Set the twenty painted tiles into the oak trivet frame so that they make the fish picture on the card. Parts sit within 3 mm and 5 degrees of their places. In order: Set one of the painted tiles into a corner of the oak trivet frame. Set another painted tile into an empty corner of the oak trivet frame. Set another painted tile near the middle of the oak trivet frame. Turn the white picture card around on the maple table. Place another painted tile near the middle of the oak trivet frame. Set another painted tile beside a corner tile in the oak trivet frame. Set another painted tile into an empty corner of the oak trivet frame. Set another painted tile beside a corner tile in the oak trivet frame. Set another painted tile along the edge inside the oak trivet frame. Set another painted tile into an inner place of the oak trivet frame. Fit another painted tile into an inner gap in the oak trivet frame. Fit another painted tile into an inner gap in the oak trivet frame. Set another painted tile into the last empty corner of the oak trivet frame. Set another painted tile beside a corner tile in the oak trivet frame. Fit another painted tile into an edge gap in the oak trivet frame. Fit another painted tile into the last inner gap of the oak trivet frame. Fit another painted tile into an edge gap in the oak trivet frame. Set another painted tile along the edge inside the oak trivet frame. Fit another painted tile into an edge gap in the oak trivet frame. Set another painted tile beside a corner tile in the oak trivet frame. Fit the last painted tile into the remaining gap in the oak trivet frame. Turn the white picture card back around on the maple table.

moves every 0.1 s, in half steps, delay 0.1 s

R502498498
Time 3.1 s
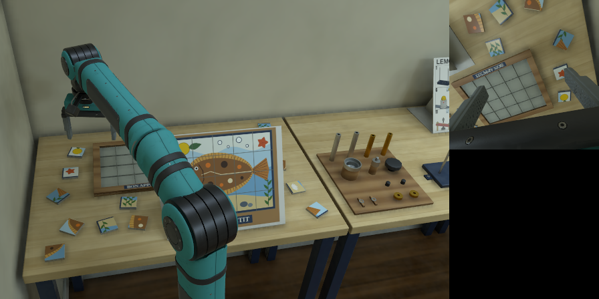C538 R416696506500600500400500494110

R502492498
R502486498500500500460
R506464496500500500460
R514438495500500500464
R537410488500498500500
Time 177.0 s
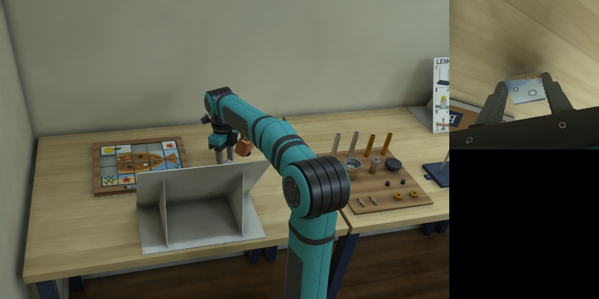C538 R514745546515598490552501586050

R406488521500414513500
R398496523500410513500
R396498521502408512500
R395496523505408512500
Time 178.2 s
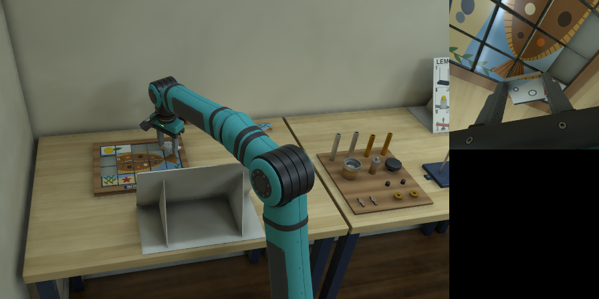C538 R462741558503600509413498550050

R401500522512410497500
R412512519511420495500
R429524515510432495500
R456528511508454498500
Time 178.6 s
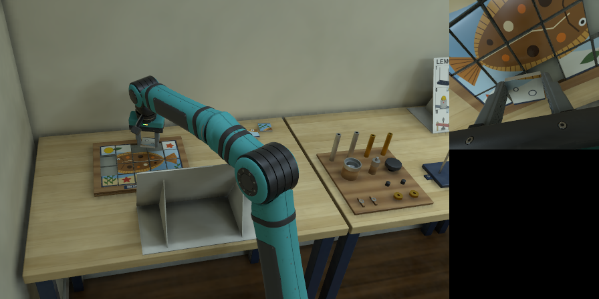C538 R445742562498599516400498498050

R477522505506474501500
R494510501
hold
R500498498
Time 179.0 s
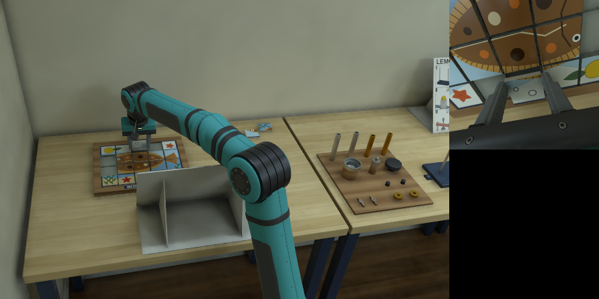C538 R438747564496598518403500477050

R500498498500500500500
hold
hold
R502500499
R502504499
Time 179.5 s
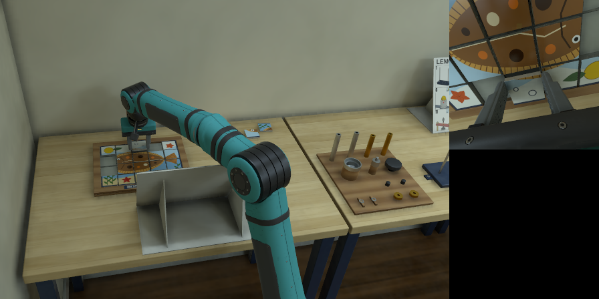C538 R438747563495598519403500477050

R502506499
R500506498
R500504498
R502502499500500500511
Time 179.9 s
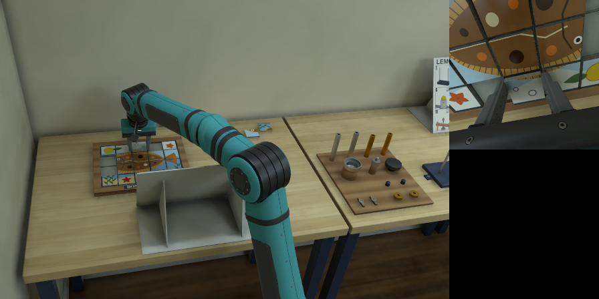C538 R438748563495598519403500477050

hold
hold
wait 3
R500490498
R502480499500498500504
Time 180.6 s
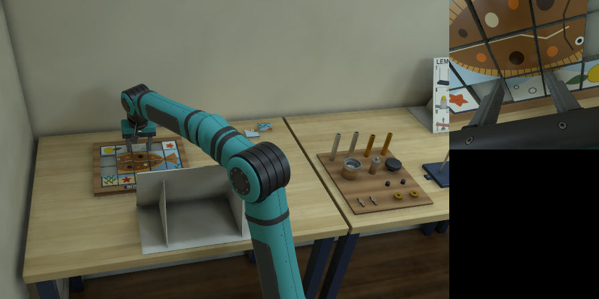C538 R438749564496598518403500477061

R508464500500496500500
R521454505498492500500
R549458516498482500500
R582472528498470499500
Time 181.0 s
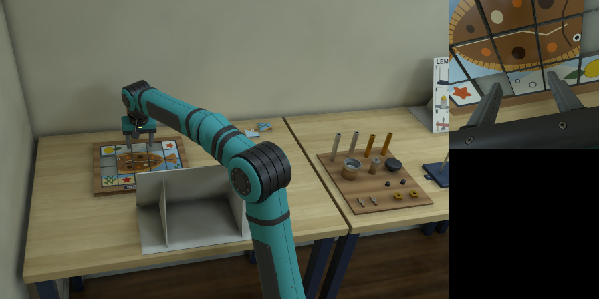C538 R439745564495598518403500475065

R614486539498458499500
R634492546498452499500
R645496553498450499500
R648498554498450499500
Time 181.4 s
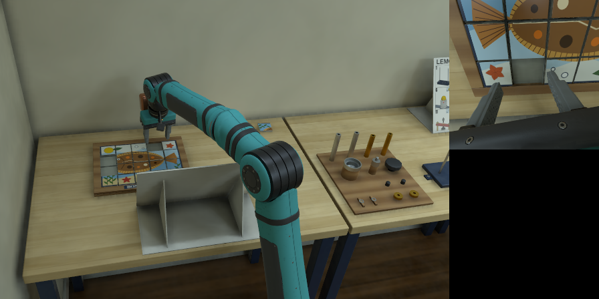C538 R456741570492599515411500454065

R648496554500450500500
R647496552500450500500
R649496553500450500500
R649498552501450501500
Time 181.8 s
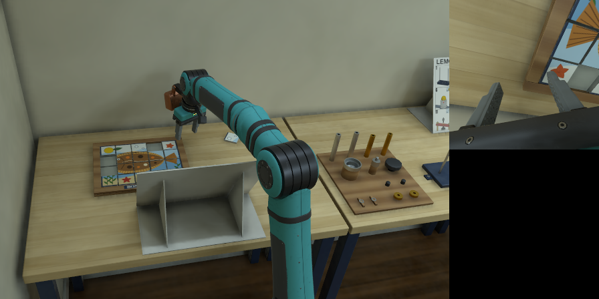C538 R481741580488599511429499430065

R648500552503450500500
R644502550503450500500
R625512544503456501500
R603522536501462502500
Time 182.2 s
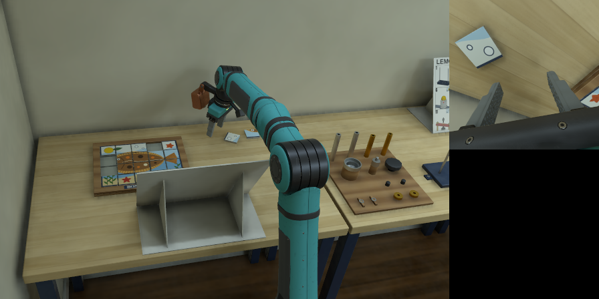C538 R506742589484598508453500412065

R566526521501474502500
R536520510
R514512504
hold
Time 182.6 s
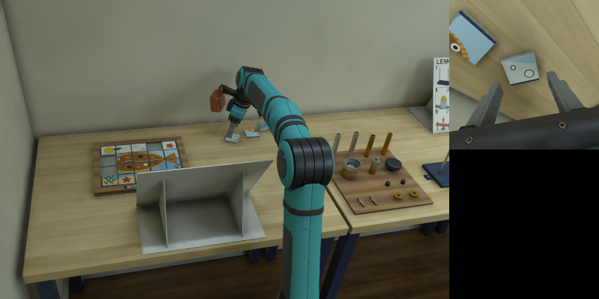C538 R520746594481598505470499405065

hold
hold
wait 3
R499496496
hold
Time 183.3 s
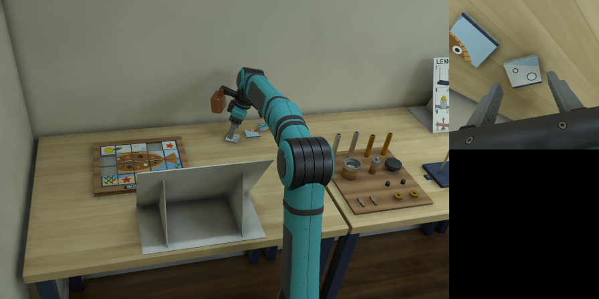C538 R521747594482598505470500405065

hold
hold
hold
R501510497
R501522497
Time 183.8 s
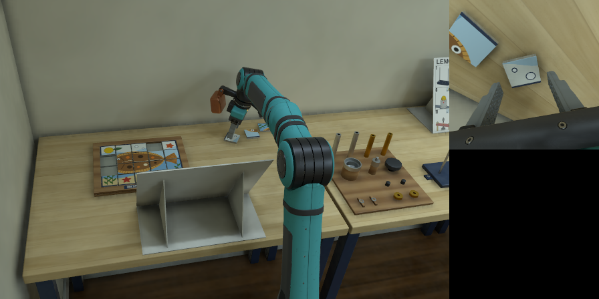C538 R520747594482598505470500405065

R501530497
R502528499
R502518499
R501510497
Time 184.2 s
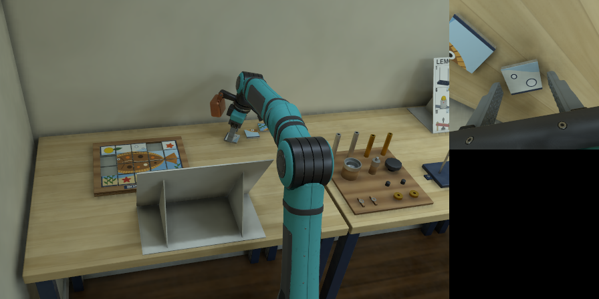C538 R521751594482598505470500405065

R501504497
hold
hold
R499498498500500500460
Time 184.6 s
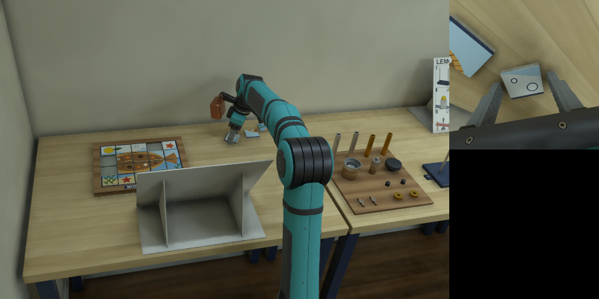C538 R521753594482598505470500405065

R499496498500500500460
R499496498502500499460
R502496499502500499490
R501498497500500500490
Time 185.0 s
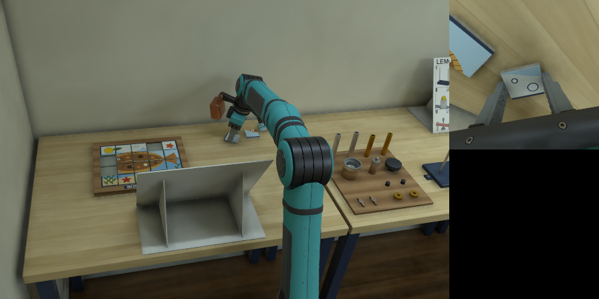C538 R520753594482598505470500405050

R501498497500500500490
hold
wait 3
R502490499
R499478498
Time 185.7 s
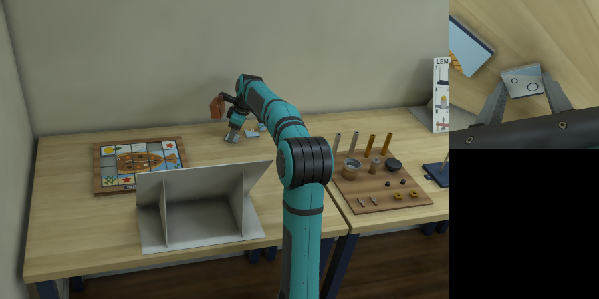C538 R521753594482598506470500405050

R494456495500504500500
R481440491500508500500
R452440482499522498500
R421452472499536498500
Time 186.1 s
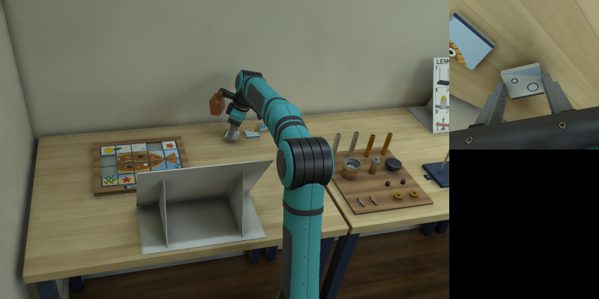C538 R519747593482598506468500405050

R389472460497548499500
R368484454499554498500
R357494450499558498500
R355496449500558500500
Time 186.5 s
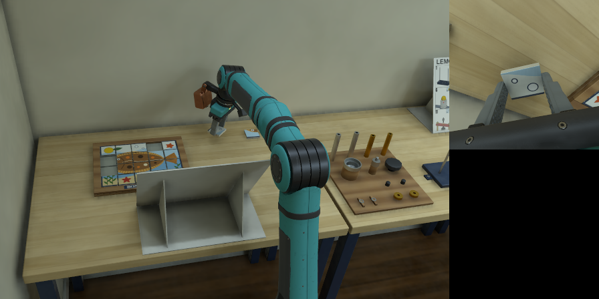C538 R503742588486599509445500416050

R354496447501560502500
R354498448501560501500
R354498448501560501500
R359502451503558502500
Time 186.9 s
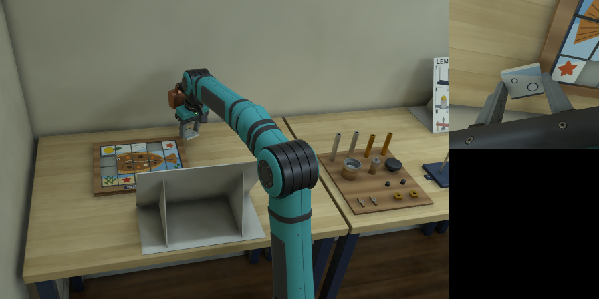C538 R477741579491599514419501441050

R377514456503552502500
R402524463503544504500
R437528475501530503500
R467522485501516503500
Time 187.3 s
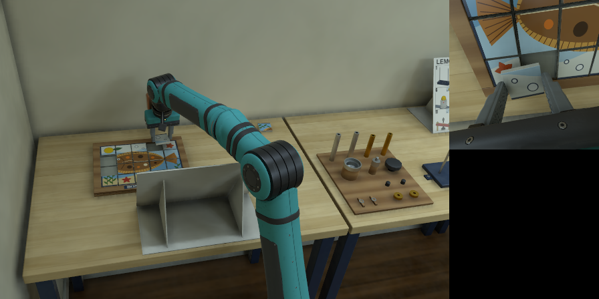C538 R455744572495598518405501469050

R489512493
hold
hold
hold
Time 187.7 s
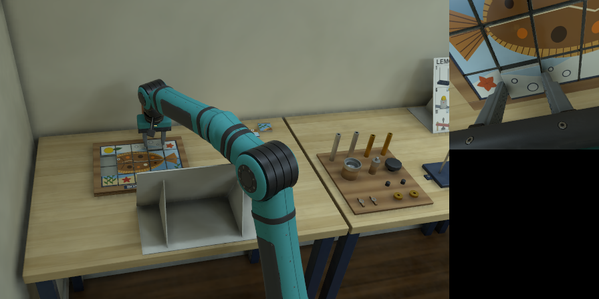C538 R450747570496598519403500476050

hold
hold
hold
R504496499
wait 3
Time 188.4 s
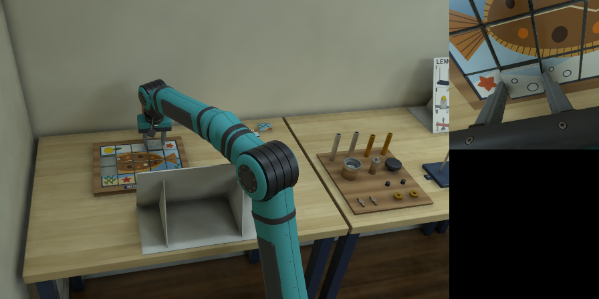C538 R451747570495598519403500476050

hold
R500498498500502500500
R500502500
R500504500
R502504499
R502502499
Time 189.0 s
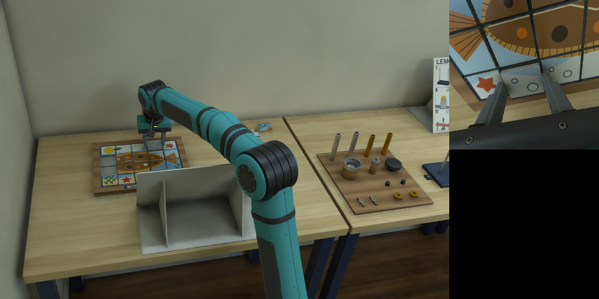C538 R450748570496598519403500477050

R502500499500500502511
hold
hold
R502496499500500500500
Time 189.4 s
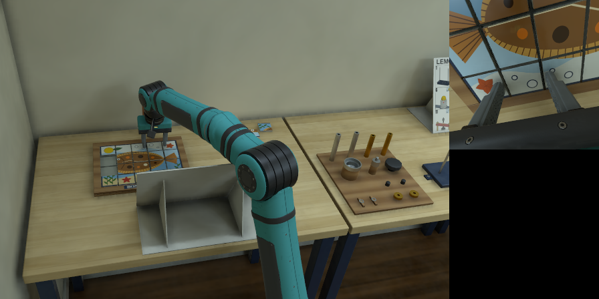C538 R451749570495598518403499477061

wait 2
R500490498
R503482497500500500530
R507466497500496500500
R516456500500492498500
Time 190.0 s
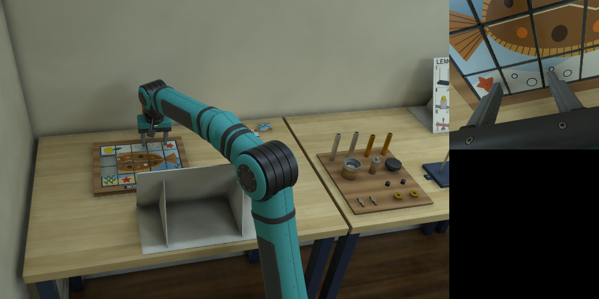C538 R451747570495598518403500477075

R538460505499480496500
R562474510498466493500
R589486517496456491500
R607492522495450490500
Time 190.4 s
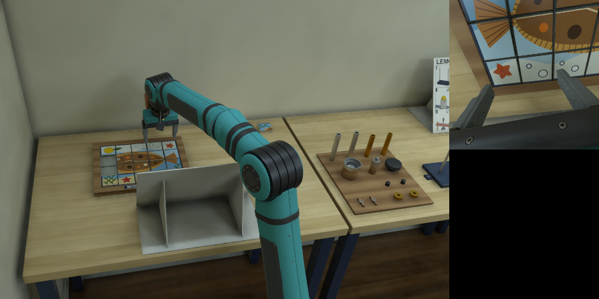C538 R458742572496598517407502464091

R617496527495446491500
R624498531494446490500
R630498538494446491500
R633498544494446491500
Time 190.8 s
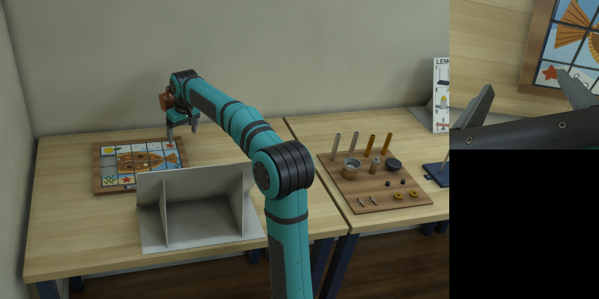C538 R477741577497599512423505436091

R637496548495444493500
R641496551496444493500
R647496557495444494500
R650498562495446492500
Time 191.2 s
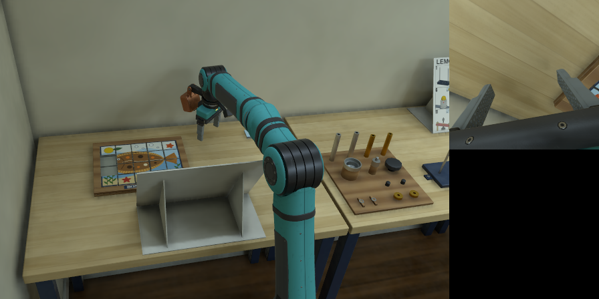C538 R501741585497600508449506414091

R654498567494446494500
R659498570495446493500
R663498575494444496500
R662502577495446495500
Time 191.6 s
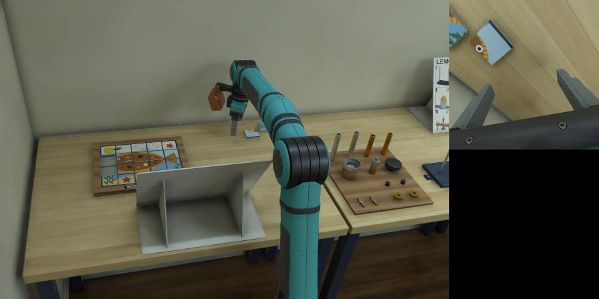C538 R524741595498600505476504403091

R643512570495450495500
R619522559496458496500
R578526538496472496500
R543520521498486498500
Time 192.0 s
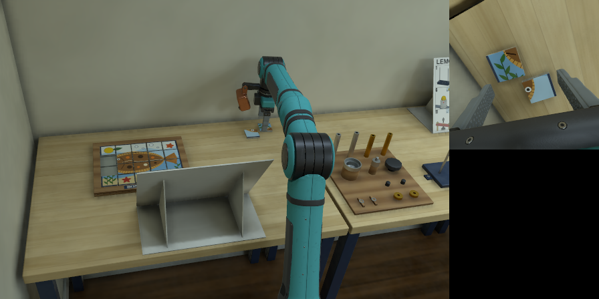C538 R551744609499600501509501400091

R516510506
hold
hold
hold
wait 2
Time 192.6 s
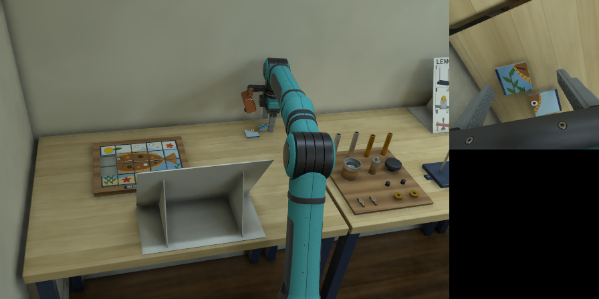C538 R555746611500600500512500401091

R496500498
hold
hold
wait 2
R498508500
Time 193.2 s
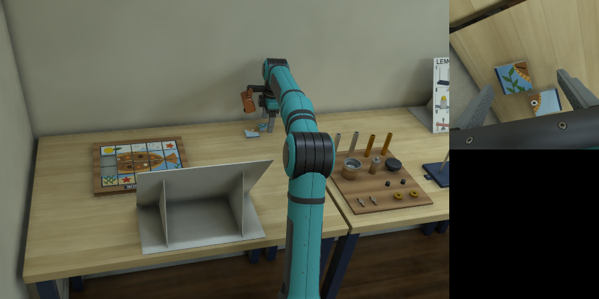C538 R554747611500600500512500401091

R496520500500498500500
R496528500
R498526500
R500518500
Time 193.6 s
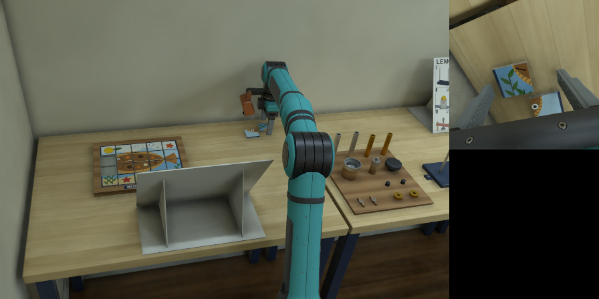C538 R554750611500600500513500401091

R500512498
hold
hold
hold
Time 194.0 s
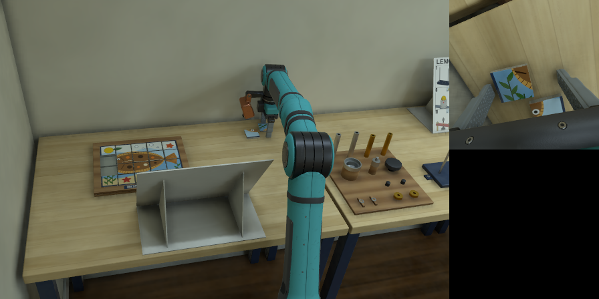C538 R554753611500600500513500401091

R500498500500500500460
R500498500500500500460
R500498498500500500460
R500496498500500500460
R500496498500500500490
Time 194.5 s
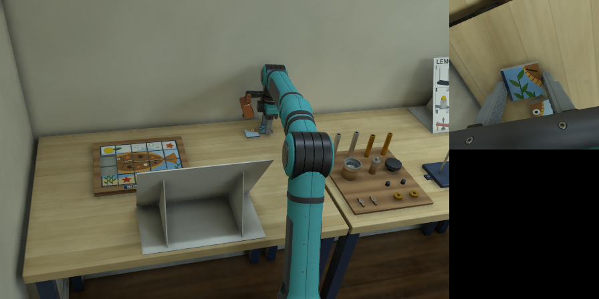C538 R554753611500600500513500401050

R500496498500500500490
R500498498500500500490
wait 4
R500488498
R498478498
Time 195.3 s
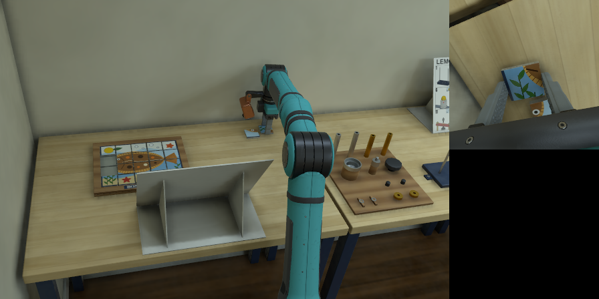C538 R554753611500600500513500401050

R493458495502498500500
R481442487502494500500
R455440472500482500500
R426452455500472500500
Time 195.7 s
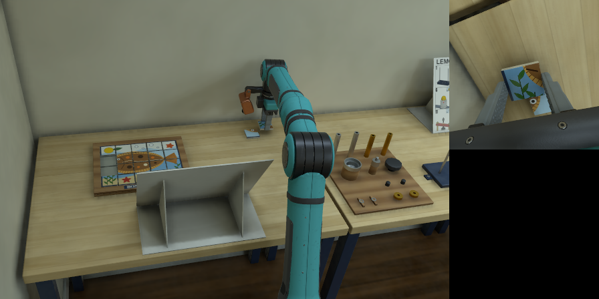C538 R552746610500600500515500401050

R395472439500462500500
R376486430500456500500
R366494423500454500500
R365496422500452500500
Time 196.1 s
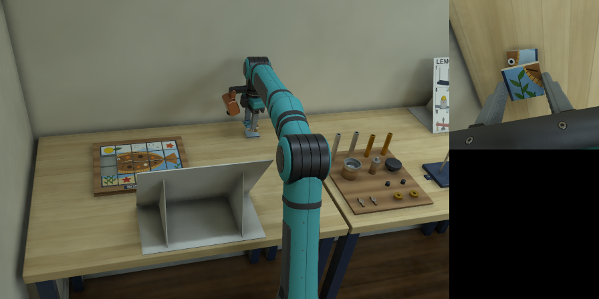C538 R534742600500600500537500407050

R363498420499452502500
R363496421499452502500
R363498421499454502500
R365496421499454502500
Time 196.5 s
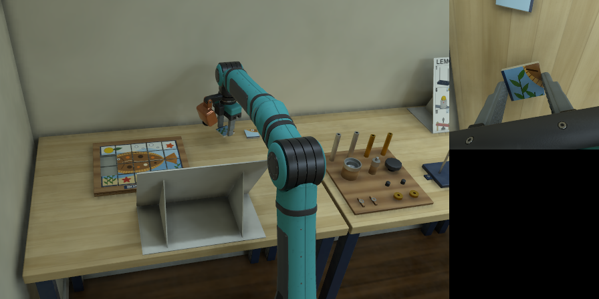C538 R510741587500600500562500422050

R364498422499454502500
R365496421499452501500
R364496420499452501500
R363496421498452501500
